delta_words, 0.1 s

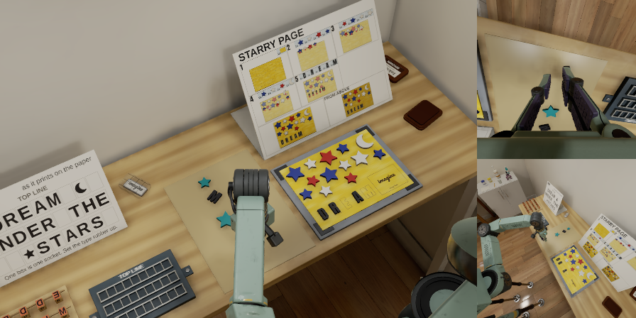R -22 1239 668, -1 100 -1, -76 -1 -65, 20. Base. Camera 2147, -4 80 60, 100 5 0

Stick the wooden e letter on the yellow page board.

R left 17 down 9 near 11 ccw 1 tipleft 1 close 1 B500500500
